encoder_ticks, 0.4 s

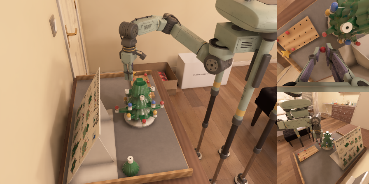R joints 59 109 -77 104 112 -98 79, 689 -28 178, 0 0 -100, 50 86 0, 17. Torso joints 599. Base. Camera 798 901 756, -13 -80 -59, -99 16 0
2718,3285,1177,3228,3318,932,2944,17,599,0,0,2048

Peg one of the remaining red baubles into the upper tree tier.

2569,3334,1192,3120,3352,891,2955,12,599,0,0,2048
